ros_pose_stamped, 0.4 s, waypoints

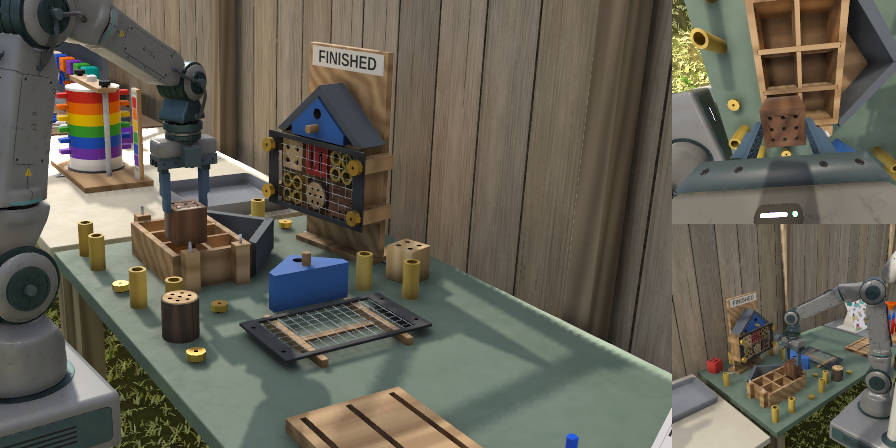R 425 155 151, 1 0 -100, 100 -9 1, 59. Base. Camera -269 -1219 597, 58 76 -30, 80 -60 3
pose: {position: {x: 0.4247, y: 0.1552, z: 0.1514}, orientation: {x: 0.738, y: 0.675, z: 0.003, w: 0.001}}
gripper: {position: 0.0593}
base: {forward: 0.0000, left: 0.0000, turn_left: 0.000}

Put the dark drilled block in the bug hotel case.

pose: {position: {x: 0.4249, y: 0.1555, z: 0.1426}, orientation: {x: 0.738, y: 0.675, z: 0.005, w: 0.001}}
gripper: {position: 0.0494}
